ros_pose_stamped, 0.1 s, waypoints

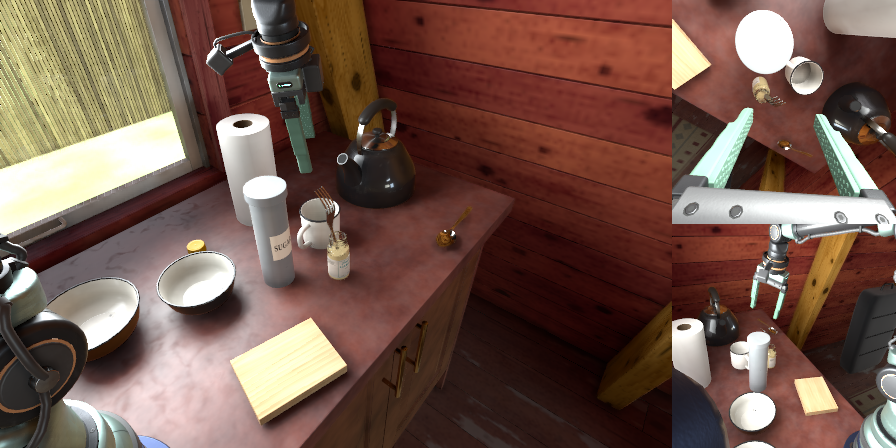R 458 -5 264, 23 0 -97, 89 41 21, 70. Camera 5 -283 531, 70 36 -62, 44 -90 -2
pose: {position: {x: 0.4583, y: -0.0045, z: 0.2638}, orientation: {x: 0.538, y: 0.834, z: 0.063, w: 0.100}}
gripper: {position: 0.0700}

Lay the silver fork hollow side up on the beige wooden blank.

pose: {position: {x: 0.4600, y: -0.0201, z: 0.2489}, orientation: {x: 0.632, y: 0.771, z: 0.047, w: 0.064}}
